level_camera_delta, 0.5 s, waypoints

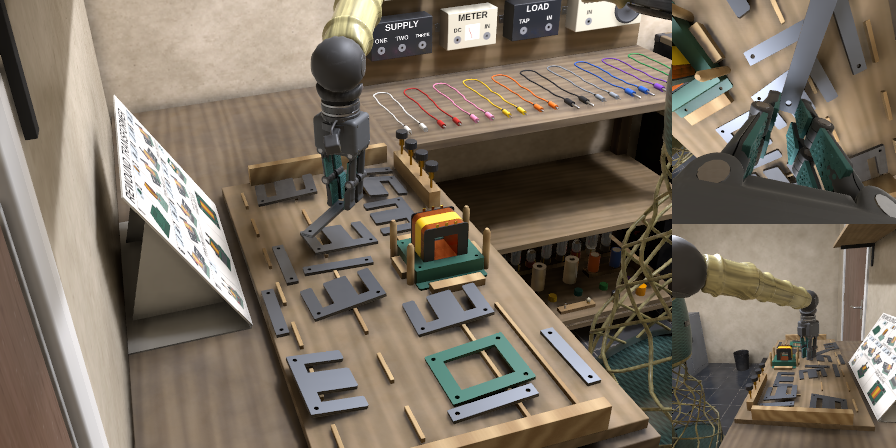R -16 608 1141, 0 100 0, -87 0 49, 19. Camera 728, -3 51 86, 100 5 0

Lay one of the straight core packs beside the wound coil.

R677448483500566499491
